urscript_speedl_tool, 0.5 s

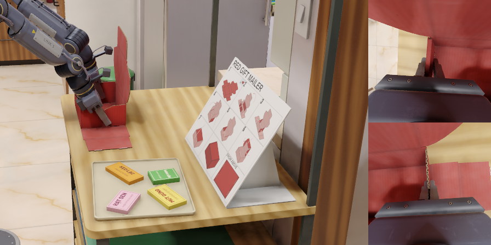R -227 792 1821, 48 87 13, 25 0 -97, 3. L -269 777 2028, 32 91 27, 25 19 -95, 18. Base. Camera 816, 1 40 92, 100 -3 0

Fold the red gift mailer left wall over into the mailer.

speedl(in_tool([0.000, 0.000, -0.001, 0.00, 0.00, 0.00]), a=5) # right
rq_move(254) # right
speedl(in_tool([0.006, 0.000, 0.017, 0.00, 0.26, 0.01]), a=5) # left
rq_move(217) # left
set_base([0.000, 0.000, -0.002])
